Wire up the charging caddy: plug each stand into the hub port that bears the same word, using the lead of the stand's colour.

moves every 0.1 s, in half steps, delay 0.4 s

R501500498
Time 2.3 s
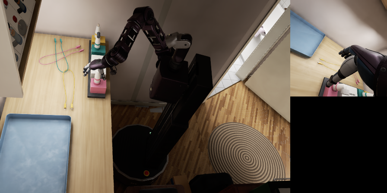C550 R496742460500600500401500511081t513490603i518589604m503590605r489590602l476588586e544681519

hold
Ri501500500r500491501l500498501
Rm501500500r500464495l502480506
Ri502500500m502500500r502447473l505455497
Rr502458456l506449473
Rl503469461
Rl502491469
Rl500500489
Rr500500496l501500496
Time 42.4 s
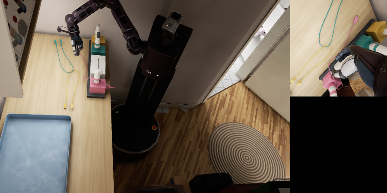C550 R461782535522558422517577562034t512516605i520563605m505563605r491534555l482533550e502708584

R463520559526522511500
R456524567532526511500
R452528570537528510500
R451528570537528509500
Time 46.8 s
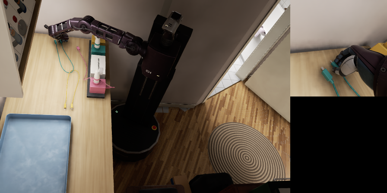C550 R426818598481597516565500576010t513524604i520550605m506545605r491534555l482533550e474740556

Ri498491496m499490495l501501498
Rt501517494r500500498
Rr500500498l500500498
Rt501518493i499491497r500500498l500500498
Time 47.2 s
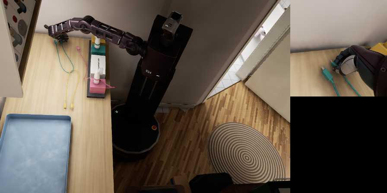C550 R426819598481597516565500576005t513529604i519548605m505546605r491534553l482533548e474740556

hold
Rr500501498l500500498
hold
R503496497
R501476490500496500500t500518493r500501498l500501499
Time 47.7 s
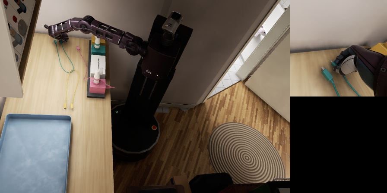C550 R426818598481597516565500576005t513529604i519547605m503545604r492534550l482534545e474740556

R497456478500488500500
R491456459500472500500t501512495m501494497
R482468443502458501500t502510496i499495498m501496499r500501499l500501500
R475484438502454501500t500496503i501501502m501502503r500499508l501498507
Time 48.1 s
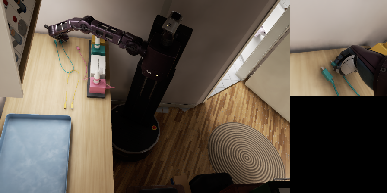C550 R426818598481597516565500576004t513529604i519547604m503545604r492535549l482533544e474737556

R483494458500470500500t499497503
Rt499499502i501498501
R501500498t499502501i501497500
Rt500505499i500497499m500498499
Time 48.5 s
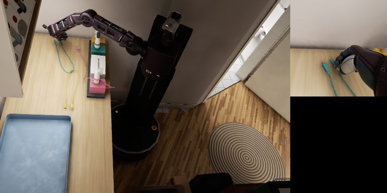C550 R423810588478597512546499589000t514537602i519544604m505540603r492536547l482535543e476726557

Rt500504499r500500497l500500498
R504500501t500502498m500499499r500500498
R507502511498502495500t499496500i500504501m500506501r500500499l500500499
R508504520495504490500t499486501i501513501m500514501r500500501l500500501
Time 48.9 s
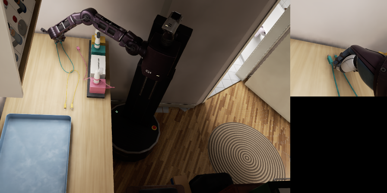C550 R421810585477597510538499593000t513535605i520544606m505542605r492534555l482532550e476726557

R511506525496506488500t499482501i500517500m500517501r500500502
R511506525495506490500t500485500i500514499m500515500
R511504523495504490500l500500501
R509504522495504490500i499503500
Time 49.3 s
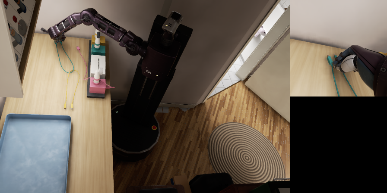C550 R422811587480597509539500592000t513534604i520546606m505544605r492534553l482532548e476727557

R508504520496504492500
R507504515496502492500
R508502513498502493500
R508502509498502495500
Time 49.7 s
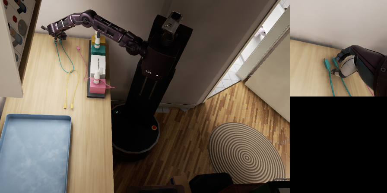C550 R424812593489599505543500590032t513517604i520562605m505562605r492534555l482532550e475731558

R505500504499502497500
hold
R503498499
hold
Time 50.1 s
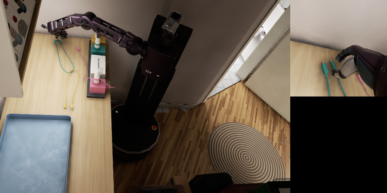C550 R425813596494600503544500590033t513517604i520562605m505562605r492534555l482532550e475735557

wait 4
R505498498
hold
hold
R503508499
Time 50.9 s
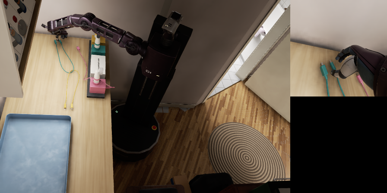C550 R425813597494600503545500589033t513517604i520562605m505562605r492534555l482532550e474735557

R504520499
R505524498
R503520497500498500500
R503512497
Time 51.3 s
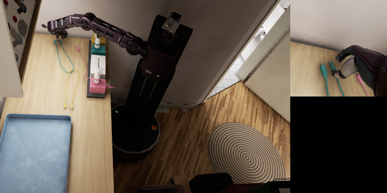C550 R425814597494600503545500589033t513517604i520562605m505562605r492534555l482532550e474736557

hold
hold
Rt500505500i500494500m500495500
hold
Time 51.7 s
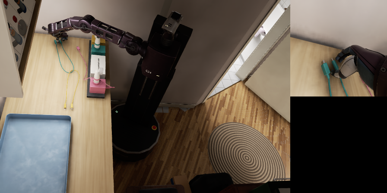C550 R425819597494600503544500590033t513517604i520562605m505562605r492534555l482532550e474739556

Rt500505500i500494500m500495500
Rt500504500i500494500m500495500
Rt500504500i500494500m500495500
Rt500504500i500494500m500495500
Rt500504500i500494500m500495500
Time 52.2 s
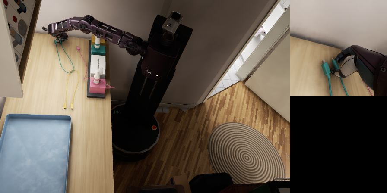C550 R425819597494600503544500590022t513522604i520556606m505557605r492534555l482532550e474739556

Rt500504500i500493500m500495500
Rt500499500i500499499m500495500
Rm500495500
Rm500495500
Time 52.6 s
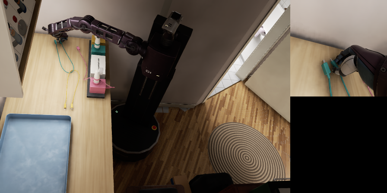C550 R425819597494600503544500590012t513525605i520550606m505550605r492534555l482532550e474739556

Rt500505499i500497499m500499499
Rt501513496i499493498m500496497r500500499l500501499
Rt502521493i498490496m499493495r500500497l501500498
Rt502521492i498489496m499491495l501500498
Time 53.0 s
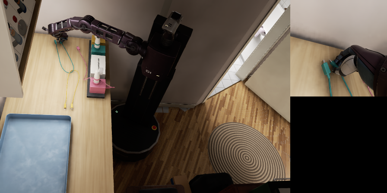C550 R425819597494600503544500590011t513523605i520549605m505545606r492534555l482532550e474739556

Rt502520493l501500498
Rr500500498l501500498
Rr500500498
Rr500500498l500500498
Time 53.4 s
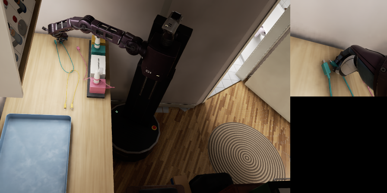C550 R425819597494600503544500590006t512527604i520547605m504545604r492534553l482533548e474739556

hold
Rr500500498l500500498
hold
hold
R503490497t503520493r500501498l500501499
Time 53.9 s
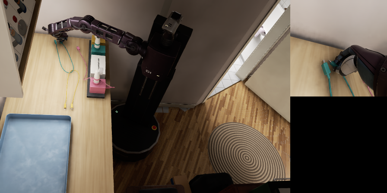C550 R425819597494600503544500590006t512527604i521546605m504545604r492534550l482533545e474739556

R504480495
R500462483500494500500
R492452468500486500500
R478462442500472500500
R463480417500458500500t504519493i497490496r499501499l500501499
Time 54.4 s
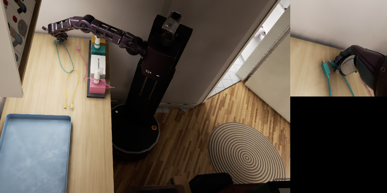C550 R425817596494600503544500590006t512527604i521546605m504545605r492535548l482533544e474737557

R450496411500450500500
R440502416500448500500
R436508421500450500500
R437512425499452502500
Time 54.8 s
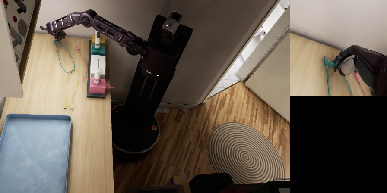C550 R421810585494600502525500597006t512527604i520546605m504545605r492535547l482534543e475729557

R447522437499458502500
R461532455499466502500
R479534474499480502500m500493496r500501500
R494532487499492502500t502515495i498492497m500494497
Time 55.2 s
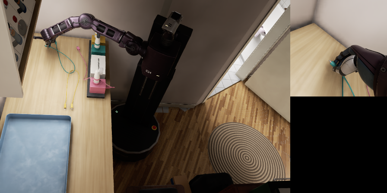C550 R406811566494600500484500599006t513527604i520546605m504545604r491536547l482535543e473735553

R501520496t501505499i499497499m500498499r500500499
Rt500499500i500501500m500501500r500499500
Rt500497500i500503500m500503500
Rt500496500i500505500m500505500
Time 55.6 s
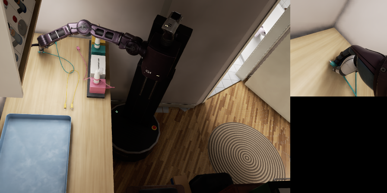C550 R401818561494600499472500596006t513527604i519546605m505545604r491536547l482535543e472744550

Rt501491500i500511500m500512500r500498502l500499501
Rt500495500r500499505l500499504
Rt500498500i501506500r500499504
Rt500501500l501499505
